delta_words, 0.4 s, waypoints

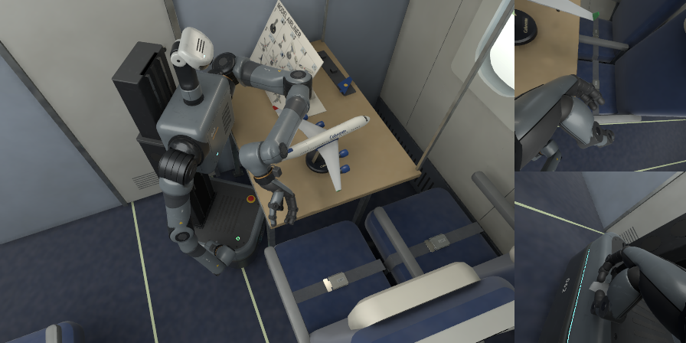R -318 1685 625, 5 98 21, -87 -7 49, 5, tips 18 29 107, 25 58 108, 6 44 70, -13 41 62. L 16 974 458, -7 58 -81, -70 -61 -38, 50, tips 17 -13 124, 27 -80 125, 6 -80 124, -13 -40 67. Base. Camera 1939, -5 84 55, 100 6 0

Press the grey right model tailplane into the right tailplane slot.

R right 5 up 18 away 20 tipaway 0 close 5t500504499i500496499m500500496r500500497 L right 0t500500500i500500500m500500500r500500500 B500500500
